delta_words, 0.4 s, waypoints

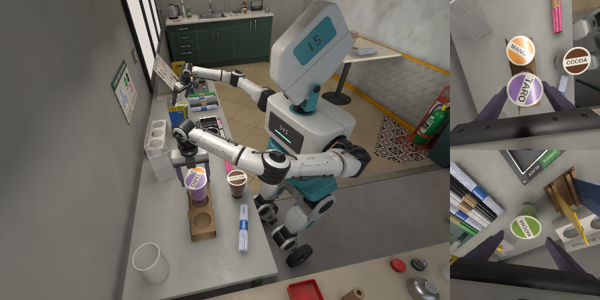R -344 694 1287, -38 88 27, -58 0 -82, 115. L -151 658 537, 0 100 0, 99 0 17, 92. Base. Camera 862, -3 68 74, 100 5 0

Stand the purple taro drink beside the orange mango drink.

R up 1 L right 1 down 20 tipaway 0 close 6 B500500500
